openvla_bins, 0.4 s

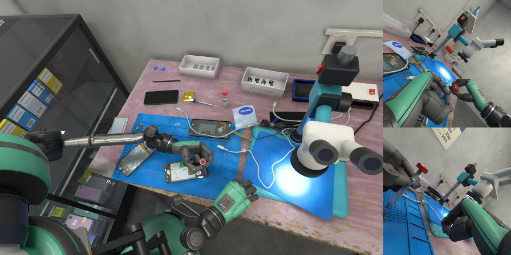R 158 183 624, 61 6 79, 46 -84 -29, 0, tips 13 40 123, 21 48 125, 4 50 125, -12 51 122, -28 53 109. L 45 132 638, 48 78 -40, -87 47 -14, 0, tips 19 -38 106, 19 -54 107, 7 -45 63, -10 -43 56, -22 -41 51. Camera 694, -15 -52 -84

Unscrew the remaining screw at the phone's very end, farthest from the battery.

128 128 128 128 128 128 1 128 128 128 128 128 128 128 128 128 128 128 128 128 128 128 129 126 128 121 105 90 0 128 128 128 128 128 128 128 128 128 128 128 128 128 128 128
